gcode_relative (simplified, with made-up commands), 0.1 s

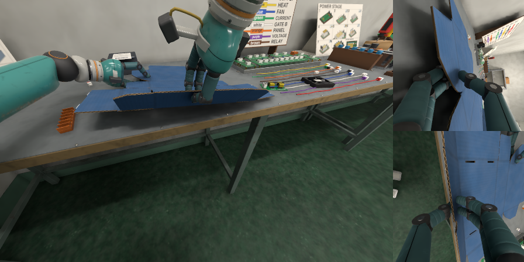R 461 42 889, 32 34 -88, 85 30 43, 0, tips 0 -12 144, 12 2 145, -12 3 145. L 684 256 835, 70 -63 -34, 2 -46 89, 0, tips 0 7 143, 12 -12 146, -12 -6 144. Base. Head 6 42. Camera 190 9 1021, 74 8 -67, 10 -99 0

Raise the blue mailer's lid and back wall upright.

T1 G91 G1 X-2.8 Y-0.1 Z-6.3 A-1.5 B-0.7 C0.0 S0.2
T1 M100 (thumb) 0.0 -1.6 1.0
T1 M100 (index) 0.0 1.0 0.5
T1 M100 (middle) 0.0 1.5 1.0
